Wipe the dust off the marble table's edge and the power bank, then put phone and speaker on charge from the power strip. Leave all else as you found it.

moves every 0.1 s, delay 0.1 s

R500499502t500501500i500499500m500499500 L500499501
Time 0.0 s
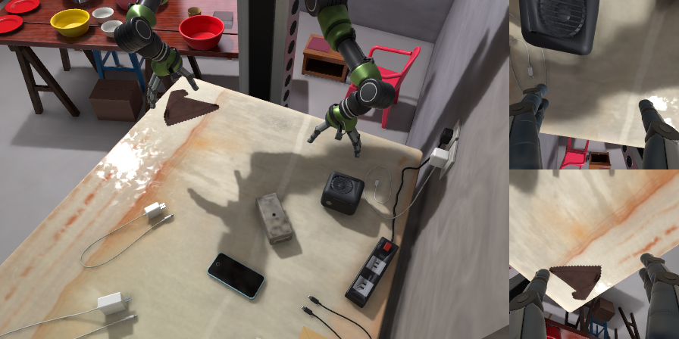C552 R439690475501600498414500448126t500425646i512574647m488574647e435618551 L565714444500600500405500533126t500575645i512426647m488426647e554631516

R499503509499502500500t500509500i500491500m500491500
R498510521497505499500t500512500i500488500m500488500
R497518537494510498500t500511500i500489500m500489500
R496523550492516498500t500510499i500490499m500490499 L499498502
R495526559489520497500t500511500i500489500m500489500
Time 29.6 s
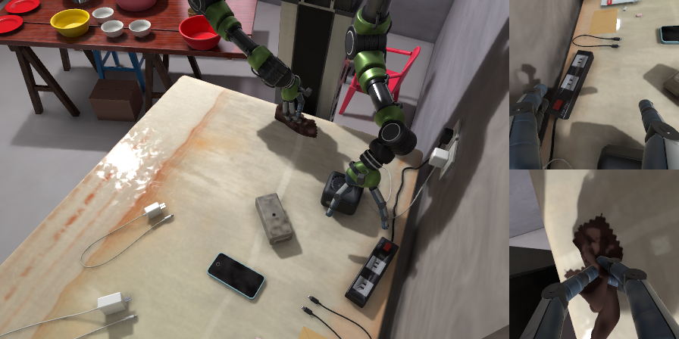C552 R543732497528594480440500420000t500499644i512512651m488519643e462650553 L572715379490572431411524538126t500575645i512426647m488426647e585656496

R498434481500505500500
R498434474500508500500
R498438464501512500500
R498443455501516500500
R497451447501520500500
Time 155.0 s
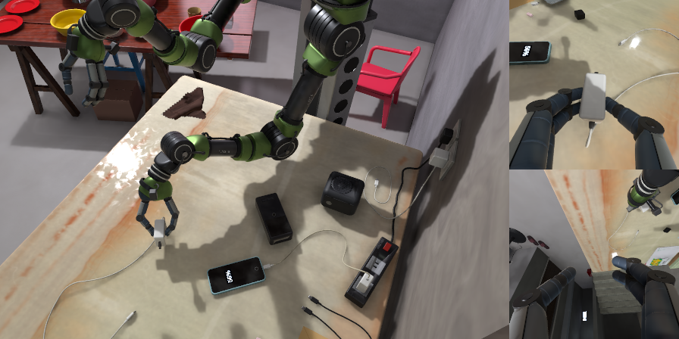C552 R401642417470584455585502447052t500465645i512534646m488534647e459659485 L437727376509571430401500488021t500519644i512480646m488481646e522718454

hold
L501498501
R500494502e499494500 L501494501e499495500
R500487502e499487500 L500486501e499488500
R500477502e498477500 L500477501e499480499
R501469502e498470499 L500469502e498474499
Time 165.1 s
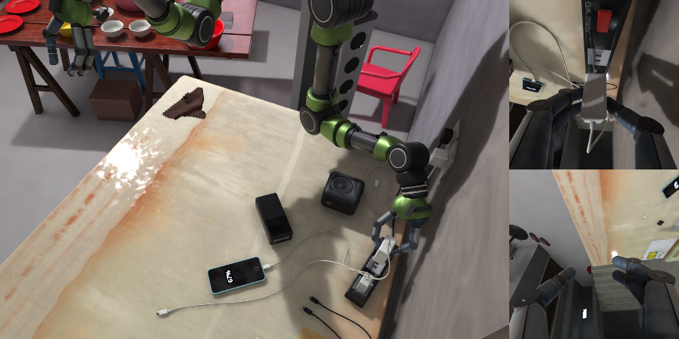C552 R401621417470584455585502447052t500465645i512534646m488534647e459637486 L586715356455571445578501437022t500520644i512481646m488482646e555704467

hold
hold
hold
hold
hold
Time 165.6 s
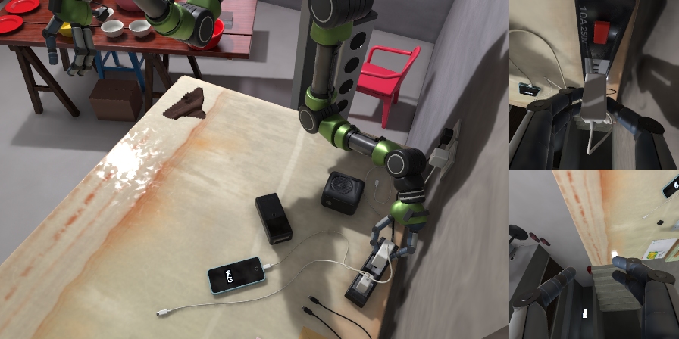C552 R401621417470584455585502447052t500465645i512534646m488534647e459637486 L587719356455571445578500437022t500520644i512481646m488482646e554704468

L499503500502502499500
L499506499503503498500
L498508499504504497500
L499508499503503497500
L499508500
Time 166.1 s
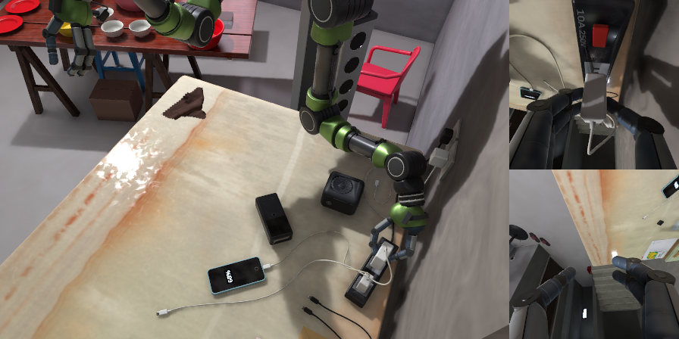C552 R401621417470584455585502447052t500465645i512534646m488534647e459637486 L586721356455573448576501435022t500520644i512481646m488482646e555704467

L500508500501501499500
L500506501
hold
hold
hold
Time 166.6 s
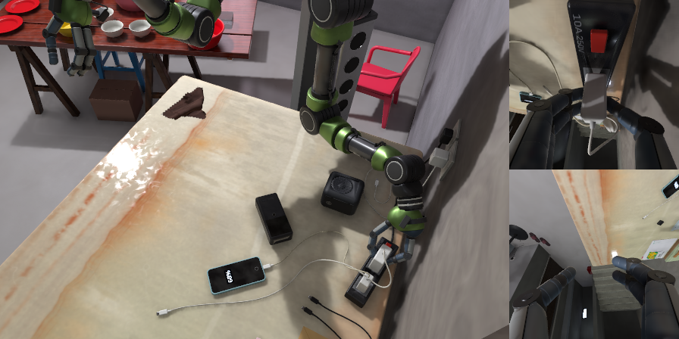C552 R400621417470584455585502447052t500465645i512534646m488534647e459637486 L586724355456574450575501434022t500520644i512481646m488482646e555704467

L501504502
L500508501
L500512501
L500514502
L500512501
L500512502
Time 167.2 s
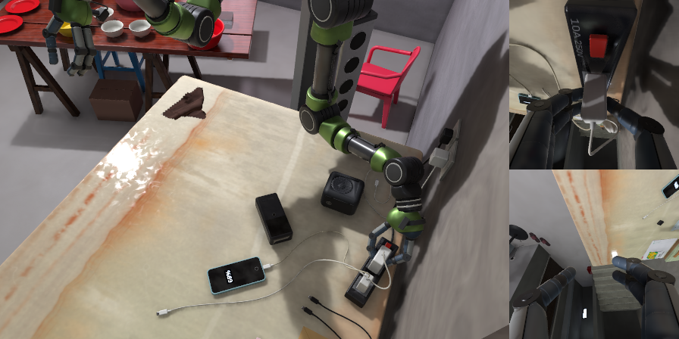C552 R400621417470584455585502447052t500465645i512534646m488534647e459637486 L586726355456574449575500434021t500520644i512481646m488482646e555704467

L500510502
L500508502t500473487i500521492m500521492
L500503503
L500501503
hold
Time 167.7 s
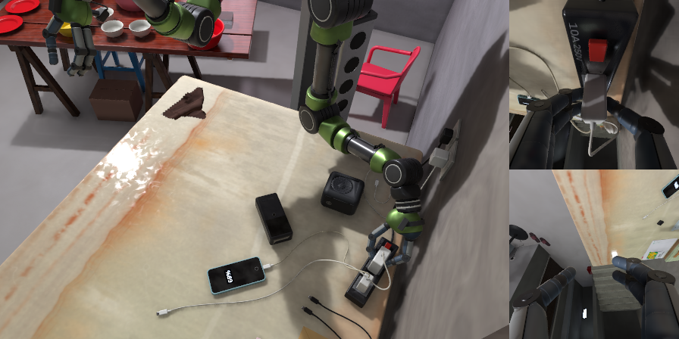C552 R400621417470584455585502447052t500465645i512534646m488534647e459637486 L586727355456574449575500434021t500520644i512481646m488482646e555704468

L500501501
hold
L500501500
L500500500
hold
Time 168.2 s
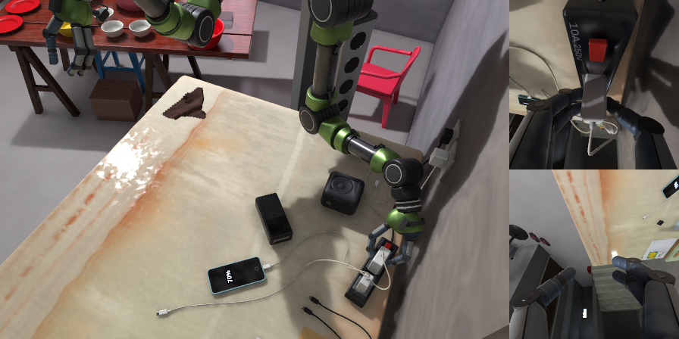C552 R401621417470584455585502447052t500465645i512534646m488534647e459637486 L586727355456574450575500434021t500520644i512481646m488482646e555704468

L500499501
L500499502
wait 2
Lt500480491i500517494m500517494
Lt500493497i500506498m500506498
Lt500501500i500499500m500499500
Lt500502500i500498500m500498500
